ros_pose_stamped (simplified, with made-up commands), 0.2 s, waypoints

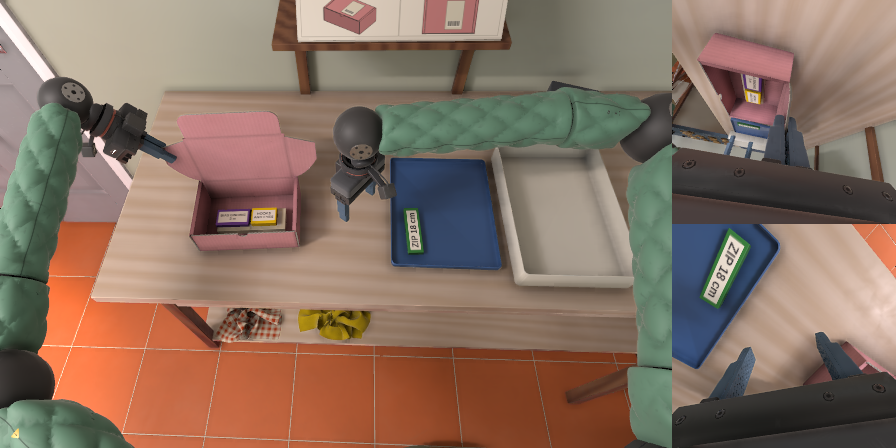R 709 -27 121, 1 0 -100, -51 86 0, 76. L 936 323 167, -20 -61 -76, 95 -30 0, 2. Base. Camera 245 154 856, 50 -14 -86, -33 -94 -3
right_pose: {position: {x: 0.7089, y: -0.0266, z: 0.1210}, orientation: {x: -0.262, y: 0.965, z: -0.001, w: 0.003}}
right_gripper: {position: 0.0760}
left_pose: {position: {x: 0.9358, y: 0.3234, z: 0.1672}, orientation: {x: 0.758, y: 0.555, z: -0.278, w: 0.202}}
left_gripper: {position: 0.0019}
base: {forward: 0.0000, left: 0.0000, turn_left: 0.000}

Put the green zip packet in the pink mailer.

right_pose: {position: {x: 0.6996, y: -0.0497, z: 0.1216}, orientation: {x: -0.185, y: 0.983, z: 0.000, w: -0.002}}
left_pose: {position: {x: 0.9359, y: 0.3234, z: 0.1663}, orientation: {x: 0.758, y: 0.555, z: -0.277, w: 0.202}}
left_gripper: {position: 0.0000}
